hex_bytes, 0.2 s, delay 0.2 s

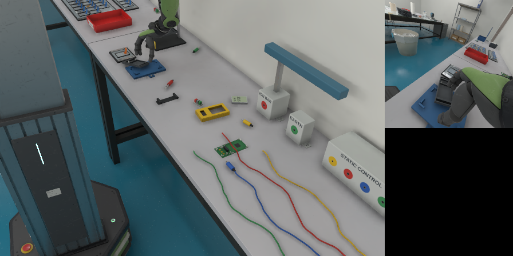R -203 766 1412, -18 96 -20, -66 3 75, 68, tips 15 6 124, 24 90 125, 7 88 125, -10 40 66. Base. Camera 1635, 0 64 77, 100 0 0

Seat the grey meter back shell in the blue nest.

8008008008008008004E6800800800800800800800800800800800800800800800
